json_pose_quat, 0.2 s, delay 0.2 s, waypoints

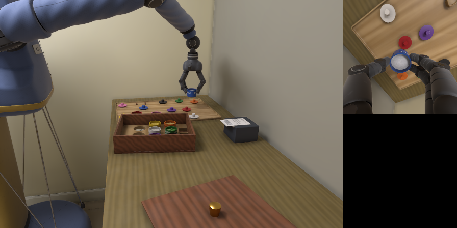R 920 9 127, 1 -1 -100, -78 62 -1, 45, tips 0 -34 176, 15 33 178, -15 33 178. Base. Camera 386 -1275 475, 29 90 -34, 95 -30 1
{"arm": {"position": [0.920, 0.009, 0.127], "rotation": [0.004, -0.436, 0.900, -0.005], "gripper": 0.045, "thumb": [0.000, -0.034, 0.176], "index": [0.015, 0.033, 0.178], "middle": [-0.015, 0.033, 0.178]}, "base": [0.000, 0.000, 0.000]}

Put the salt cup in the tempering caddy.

{"arm": {"position": [0.835, -0.048, 0.136], "rotation": [-0.003, -0.539, 0.842, -0.001], "gripper": 0.031, "thumb": [0.000, -0.021, 0.173], "index": [0.015, 0.022, 0.175], "middle": [-0.015, 0.021, 0.175]}}
